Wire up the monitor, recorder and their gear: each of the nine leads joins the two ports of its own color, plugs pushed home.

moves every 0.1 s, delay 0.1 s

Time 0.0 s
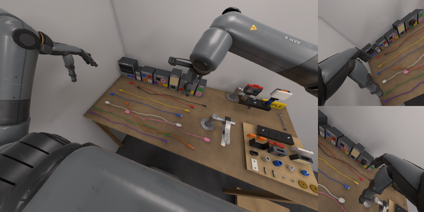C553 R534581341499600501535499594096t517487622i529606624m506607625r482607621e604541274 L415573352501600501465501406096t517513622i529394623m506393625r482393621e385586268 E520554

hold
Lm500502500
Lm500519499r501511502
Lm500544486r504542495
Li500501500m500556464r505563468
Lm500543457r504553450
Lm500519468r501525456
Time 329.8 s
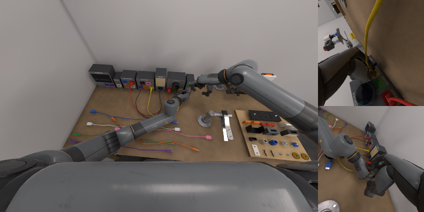C557 R555614346493600502419494559019t517521608i526571609m506543574r487540567e622571255 L539647369497531595401484502000t521462622i524445622m506452619r488467568e446613276 E500558

L498502513
hold
L498502511t502486495
L498502509i499510496m500492505
L498502506t500485495
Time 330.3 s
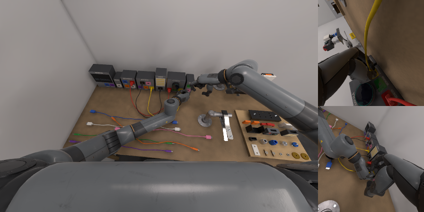C557 R555614346493600502419494559019t517521608i526571609m506543574r487540567e622571256 L539647369497531595401484502000t521463622i524446622m506452619r488467568e446613276 E500558

L498502503
L498502501t497486494m500493504
L498502499i499512495
L498502498
hold
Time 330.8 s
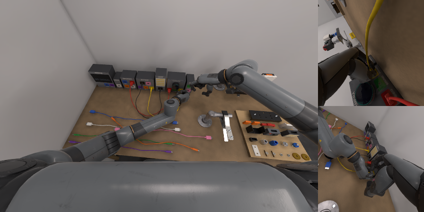C557 R555615345493600501419494559019t517521608i526571609m506543574r487540567e622571255 L539647368496531595401484501000t521461622i524443623m506450620r488467568e445613275 E500558

L499503498
hold
hold
hold
L498504499
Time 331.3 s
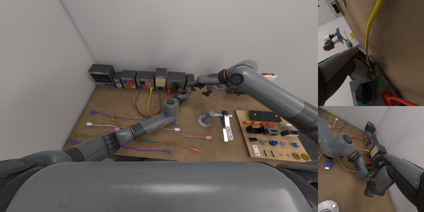C557 R555615345493600501419494559019t517521608i526571609m506543574r487540567e622571254 L539647368496531595401484501000t520461622i524443623m506449620r488467568e445613274 E500558

L497505500
L497505501
L498504503
L498504505t503488495m500497502
L498504506
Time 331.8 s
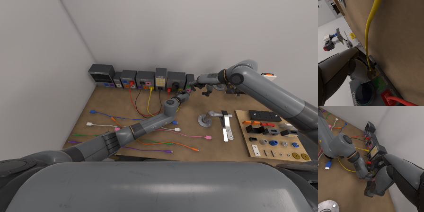C557 R555615345493600502419494559019t517521608i526571609m506543574r487540567e622571255 L539647368497530595401484502000t520461622i524443623m506449620r488467568e445613275 E500558

L497504508t503488495
L497503509t501488495
L497503511t499487495m500495504
L497503512t497487495m500494504
hold
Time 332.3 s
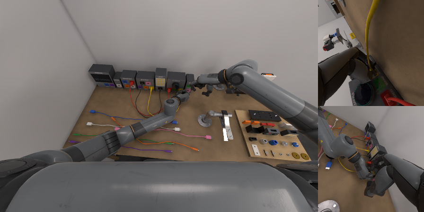C557 R555614346493600502419494559019t517521608i526571609m506543574r487540567e622571255 L539647369497531595401484502000t522462622i524444623m506451618r488467568e446613276 E500558

L497503510
L497503508
L497503505
L497503503
L497503501
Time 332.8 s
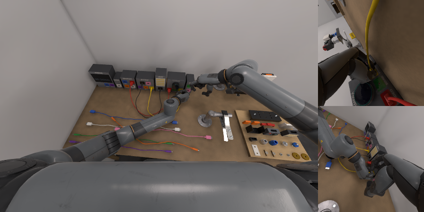C557 R555615345493600502419494559019t517521608i526571609m506543574r487540567e622571255 L539647369497531595401484502000t521461622i524444623m506451619r488467568e446613275 E500558

L497503499t501488496
L497504497
L498504497t500488495i499514494m500496503
Lt499488495m500498502
Lt497488495
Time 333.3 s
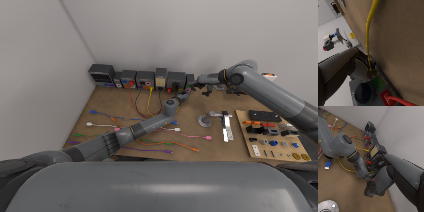C557 R555615345493600501419494559019t517521608i526571609m506543574r487540567e622571254 L538647368497530595401484501000t522461622i524443623m506450620r488467568e445614274 E500558

hold
Lt499503499i500501498m500502500
Lt500516500i501493500m500503499
L498503498t502516499m500504499
Lt502516499i501493499m500503498
Lt500502500i501493499
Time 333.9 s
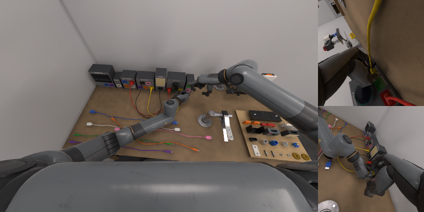C557 R555615345493600501419494559019t517521608i526571609m506543574r487540567e622571255 L538647367496531595401484501013t521475622i525437623m506452619r488467568e445614274 E500558

Lt499495501i501493499m500500499
Lt499492501m500498500
Li500498500m500496501
Lt500497500m500494503
Lm500493504
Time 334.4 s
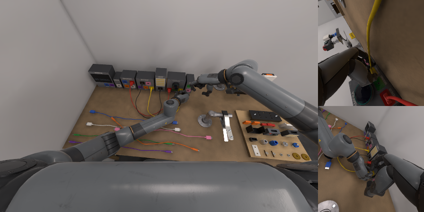C557 R555615345493600501419494559019t517521608i526571609m506543574r487540567e622571255 L538647368496531595401484501014t521471622i526429622m506452618r488467568e445614274 E500558

Lm500493505
Lm500494505
Lm500496504
Rt507503502i499496502m500496499r500497499 Lm500498503
Rt509513499i500496501 Lm500500501
Rt507513499i499496501m500496499r500497499 Lm500501500
Rt503512499i499496501m500497499r500497499 Lm500502498
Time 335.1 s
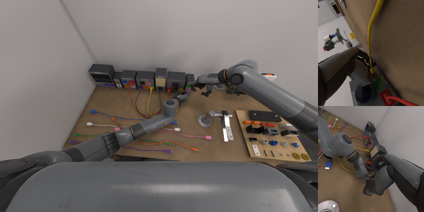C557 R555615345493600502419494559013t523525609i526568611m506541574r487538566e622571255 L538647367496531595401484501014t521470622i526429622m506450621r488467568e445614274 E500558

Ri500496501m500497500r500497500 Lm500502497
Rt501503501i500496501 Lm500501496
Rt500500503i499496501m500498501r500498501
Rt500499504i500496501m500499502r500499502
Rt500498505i500496501m500499502r500499502 Lm500499501
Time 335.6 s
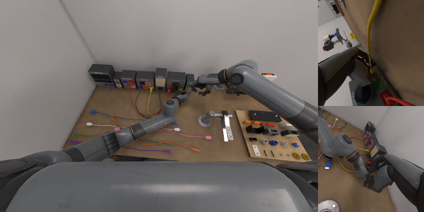C557 R555615345493600501419494559000t526537609i525562612m506537574r487534566e622571254 L538648367496531595401484501013t521470622i526429622m506452617r488467568e445614274 E500558

Rt500498504i500498501m500499502 Lm500499503
Rt500498504 Lm500500503
Rt500498503i500501502 Lm500501503
Rt500499503 Lm500500503
Rt500499502i500501502 Lm500498503
